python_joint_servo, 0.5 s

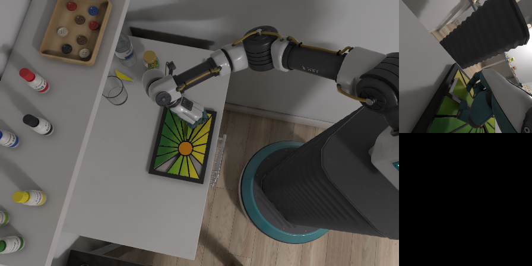R joints 5 56 75 93 -108 -141, 293 -484 28, 19 21 -96, -62 78 4, 10, tips 18 29 107, 18 63 108, 6 45 63, -10 42 56, -22 42 51. Torso joints 438. Base. Camera 457 -238 1038, -15 -19 -97, -77 64 -1
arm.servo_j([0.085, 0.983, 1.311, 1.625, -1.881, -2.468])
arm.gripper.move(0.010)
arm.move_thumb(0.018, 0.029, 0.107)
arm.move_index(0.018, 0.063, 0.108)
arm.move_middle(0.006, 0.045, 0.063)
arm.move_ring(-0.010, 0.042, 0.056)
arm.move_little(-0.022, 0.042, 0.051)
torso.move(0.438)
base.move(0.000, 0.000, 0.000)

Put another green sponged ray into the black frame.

arm.servo_j([0.099, 0.950, 1.299, 1.574, -1.885, -2.453])
arm.gripper.move(0.000)
arm.move_thumb(0.018, 0.034, 0.104)
arm.move_index(0.019, 0.056, 0.105)
arm.move_middle(0.006, 0.044, 0.063)
arm.move_ring(-0.010, 0.042, 0.057)
arm.move_little(-0.021, 0.042, 0.051)
